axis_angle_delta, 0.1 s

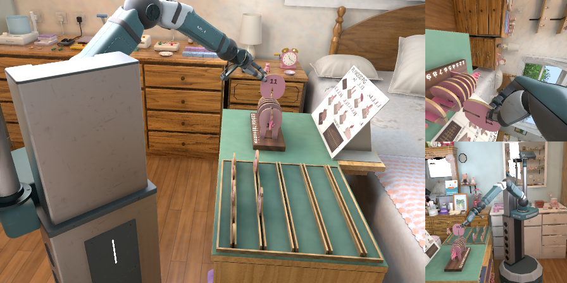R 81 -768 275, -50 -60 -62, 75 -66 2, 1, tips 15 37 124, 20 53 126, 4 53 124. Base. Camera -781 222 706, 66 -57 -49, -64 -77 3

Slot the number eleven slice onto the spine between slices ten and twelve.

position: -0.1 0.0 -0.1; rotation: -0.38 0.57 -0.73 0.1; gripper: 0.0; thumb: 0.2 1.4 -0.5; index: 0.0 -1.0 -0.4; middle: 0.0 -0.5 -0.3
base: 0.0 0.0 0.0
